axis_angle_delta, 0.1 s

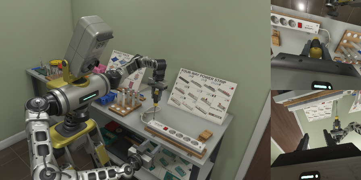R 426 105 146, 1 100 0, -100 1 -1, 50. L 255 385 222, 0 0 -100, -100 4 0, 33. Base. Camera 774 -537 793, -53 72 -45, 79 61 5

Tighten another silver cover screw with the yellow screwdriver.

right position: 0.0 0.0 0.0; rotation: 0.28 -0.08 0.96 0.2
left position: 0.1 0.0 0.0; rotation: 0.00 0.00 1.00 26.5; gripper: 2.3
base: 0.0 0.0 0.0
